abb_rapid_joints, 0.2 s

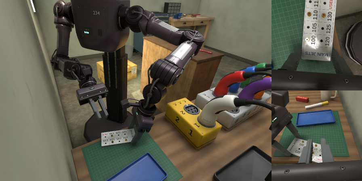R joints 28 -4 -53 89 -18 -43 28, 507 263 106, 51 72 -47, 82 -58 0, 17. L joints 39 75 -46 95 -70 1 46, 474 373 15, 18 -29 -94, -84 -53 0, 63. Torso joints 700. Camera 844 502 484, -79 -26 -55, -34 94 4
T_ROB_R: MoveAbsJ [28.0,-4.1,-52.8,88.6,-17.9,-43.2,27.7], vmax, fine, tool0;
T_ROB_R: g_MoveTo 16.6;
T_ROB_L: MoveAbsJ [39.0,74.6,-46.4,95.0,-70.0,1.2,45.7], vmax, fine, tool0;
T_ROB_L: g_MoveTo 63.5;
Set_torso [699.9];

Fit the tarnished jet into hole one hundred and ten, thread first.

T_ROB_L: MoveAbsJ [36.6,76.9,-45.5,97.1,-66.8,0.4,52.9], vmax, fine, tool0;
T_ROB_L: g_MoveTo 53.6;
